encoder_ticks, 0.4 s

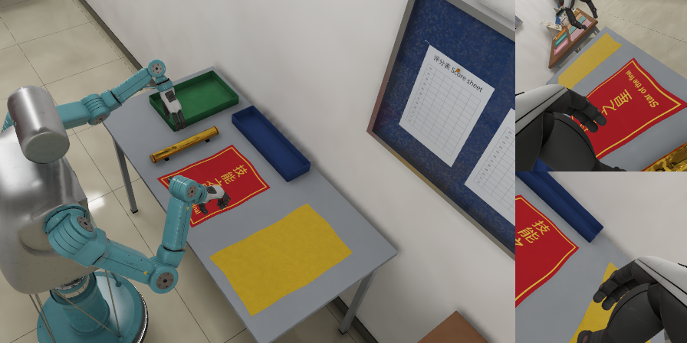R joints 41 23 -17 121 22 -109 27, 508 -219 980, 0 0 -100, 100 1 0, 40, tips 15 20 124, 21 74 125, 4 75 125. L joints 66 21 -17 61 66 -103 -66, 586 232 966, -1 0 -100, -13 99 0, 62, tips 15 -8 125, 21 -85 126, 4 -86 125. Torso joints 295. Base. Camera 59 -1062 2324, 38 51 -77, 84 -55 5
2517,2305,1855,3426,2297,806,2351,40,15,20,124,21,74,125,4,75,125,2797,2292,1853,2741,2800,874,1302,62,15,-8,125,21,-85,126,4,-86,125,295,0,0,2048

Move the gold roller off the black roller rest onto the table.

2532,2297,1847,3415,2294,802,2353,40,15,19,124,21,75,125,4,75,125,2865,2279,1829,2610,2801,865,1186,62,15,-8,125,21,-85,126,4,-86,125,295,0,0,2048
